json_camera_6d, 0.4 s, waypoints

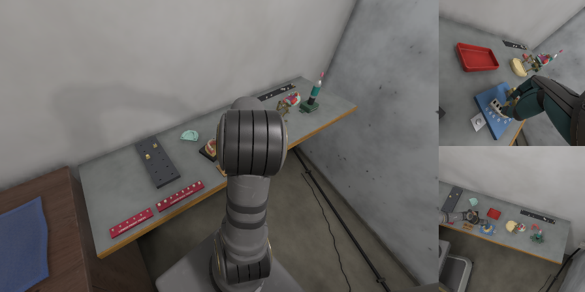R 124 -26 774, 1 67 74, 61 -59 53, 3, tips 13 28 105, 14 50 105, 6 37 53. Base. Head -39 48. Camera 608, 0 -67 -74
{"arm": {"position": [0.124, -0.026, 0.774], "rotation": [-0.795, -0.447, 0.410, 0.607, -0.593, 0.529], "gripper": 0.003, "thumb": [0.013, 0.028, 0.105], "index": [0.014, 0.050, 0.105], "middle": [0.006, 0.037, 0.053]}, "base": [0.000, 0.000, 0.000], "head": [-0.682, 0.830]}

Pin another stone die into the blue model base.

{"arm": {"position": [0.123, -0.022, 0.778], "rotation": [-0.800, -0.443, 0.405, 0.600, -0.597, 0.532], "gripper": 0.000, "thumb": [0.015, 0.037, 0.103], "index": [0.015, 0.042, 0.102], "middle": [0.006, 0.038, 0.052]}, "base": [0.000, 0.000, 0.000], "head": [-0.681, 0.830]}
